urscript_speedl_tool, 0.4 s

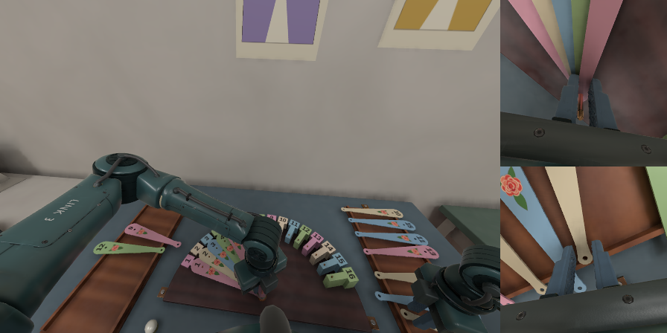R 382 493 125, 0 100 0, -36 0 -93, 21. L 23 489 184, 0 100 1, 88 0 47, 14. Base. Camera 530, 0 56 83, 100 0 0

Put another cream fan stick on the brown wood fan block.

speedl(in_tool([0.000, 0.000, 0.017, 0.00, 0.00, 0.00]), a=5) # right
rq_move(206) # right
speedl(in_tool([0.001, 0.000, 0.005, 0.01, -0.04, 0.00]), a=5) # left
rq_move(255) # left
set_base([0.000, 0.000, 0.000])
